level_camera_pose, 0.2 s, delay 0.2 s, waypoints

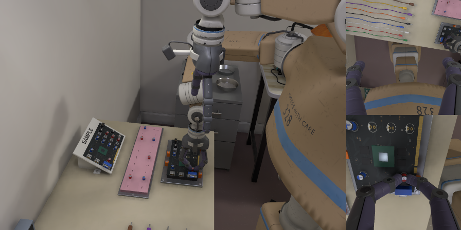R 116 809 923, 0 100 0, 99 0 -10, 3, tips 0 -9 145, 0 10 145. L 81 378 630, 0 100 0, -11 0 99, 126, tips 0 75 146, 0 -74 147. Base. Camera 848, 3 54 84, 100 -6 0
R529702481500600500599500490003t500500500i500500500 L520595407500600500489500599126t500500500i500500500 B500500500

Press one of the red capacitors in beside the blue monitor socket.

R529701481500600500599500489004t500497500i500502500
